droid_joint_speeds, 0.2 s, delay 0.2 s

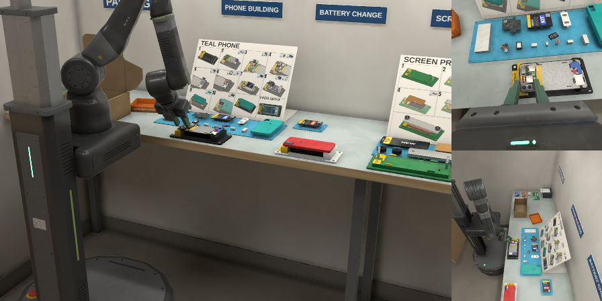R joints 68 44 123 97 35 21, 294 -216 48, 63 -1 -78, -3 -100 0, 29. Torso joints 459. Camera -1311 -1083 646, 85 37 -36, 40 -92 0

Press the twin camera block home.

[0.00, 0.00, 0.00, 0.00, 0.00, 0.00, 0.74, 0.000]
